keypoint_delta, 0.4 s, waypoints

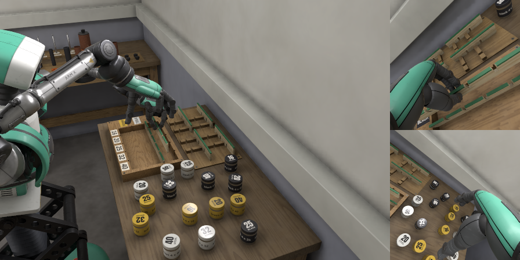R -128 452 786, 0 100 0, 94 0 34, 96, tips 15 -12 123, 24 105 124, 6 106 125, -10 40 67, -22 39 60. L -154 687 1111, 1 100 0, -94 1 -35, 1, tips 15 -38 124, 24 -54 125, 6 -54 125, -10 -42 56, -22 -41 51. Base. Camera 1642, 0 54 84, 100 1 0

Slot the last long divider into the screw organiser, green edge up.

R500500500500500500500500500t500500500i500500500m499500500r500500500l500500500 L431511465501499500493500497t501487496i498507497m500504498r500500500l500500500 B500500500
